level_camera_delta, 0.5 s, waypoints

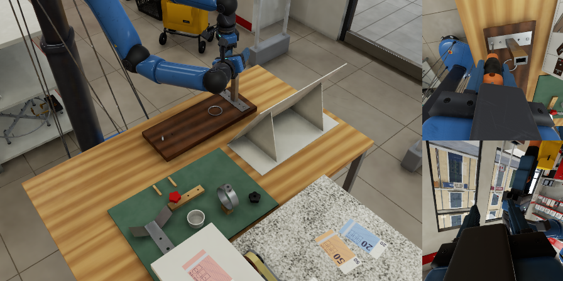R 87 770 1161, 36 18 92, -89 35 28, 56. L 49 870 1277, 0 100 0, 33 0 -94, 33. Base. Camera 1073, -1 72 69, 100 1 0

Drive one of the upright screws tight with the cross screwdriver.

R500500500500500500500 L500505500500405500467 B500500500
